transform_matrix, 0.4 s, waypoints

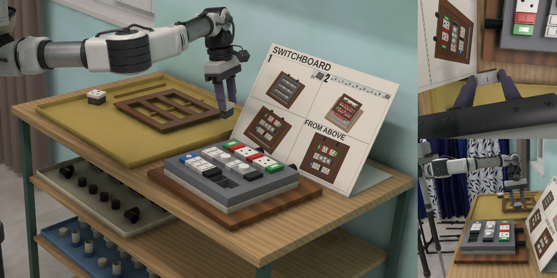R 762 -292 138, 5 -21 -98, -98 -20 -1, 43. Base. Camera -545 -1455 818, 66 62 -41, 70 -71 5
matrix: 0.191 -0.980 0.048 0.762 -0.958 -0.197 -0.210 -0.292 0.215 -0.005 -0.977 0.138; gripper: 0.043
base: 0.000 0.000 0.000

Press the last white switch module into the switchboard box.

matrix: 0.047 -0.999 0.015 0.649 -0.975 -0.049 -0.215 -0.386 0.215 -0.005 -0.977 0.139; gripper: 0.034
